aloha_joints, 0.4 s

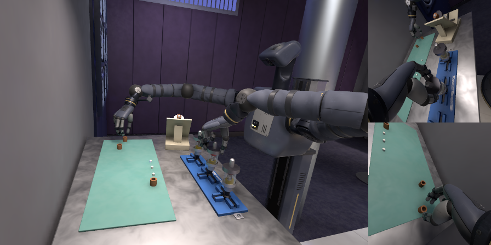R joints 94 46 -97 59 117 -58 -39, 683 -317 916, 0 0 -100, 71 70 0, 31, tips 15 24 124, 24 70 125, 6 69 126, -10 40 66, -22 39 60. L joints 125 55 -112 131 97 -48 20, 410 107 987, 0 0 -100, -56 83 0, 45, tips 15 -13 124, 24 -73 125, 6 -73 125, -9 -41 57, -21 -41 52. Torso joints 601. Base. Camera 777 749 1281, -35 -90 -27, -94 34 8
[2.176, 0.967, -1.952, 2.278, 1.698, -0.838, 0.346, 0.47, 0.015, -0.013, 0.124, 0.024, -0.073, 0.125, 0.006, -0.073, 0.125, -0.009, -0.041, 0.057, -0.021, -0.041, 0.052, 1.648, 0.803, -1.687, 1.025, 2.034, -1.015, -0.677, 0.32, 0.015, 0.024, 0.124, 0.024, 0.070, 0.125, 0.006, 0.069, 0.126, -0.010, 0.040, 0.066, -0.022, 0.039, 0.060, 0.601, 0.000, 0.000, 0.000]

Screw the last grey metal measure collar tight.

[1.932, 0.921, -1.742, 2.026, 2.200, -1.046, -0.667, 0.31, 0.015, -0.029, 0.122, 0.023, -0.062, 0.123, 0.006, -0.066, 0.123, -0.010, -0.042, 0.056, -0.021, -0.041, 0.051, 1.647, 0.802, -1.687, 1.023, 2.035, -1.015, -0.677, 0.32, 0.015, 0.024, 0.124, 0.024, 0.069, 0.125, 0.006, 0.069, 0.126, -0.010, 0.040, 0.067, -0.022, 0.040, 0.060, 0.601, 0.000, 0.000, 0.000]
